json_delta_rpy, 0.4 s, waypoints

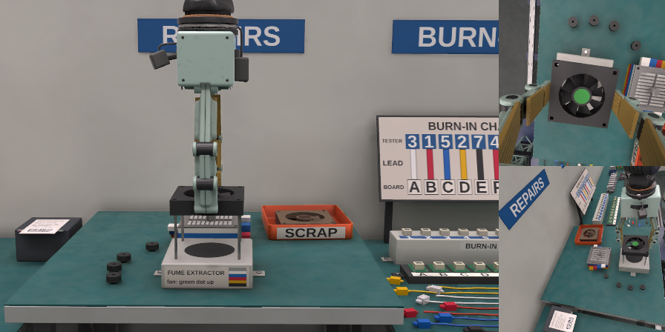R 685 -337 135, 0 0 -100, 1 -100 0, 107. Base. Camera 613 602 334, 1 -99 -17, -100 -1 0

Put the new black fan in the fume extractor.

{"arm": {"position": {"x": -0.2, "y": 0.1, "z": -25.2}, "grip": 0.59}}
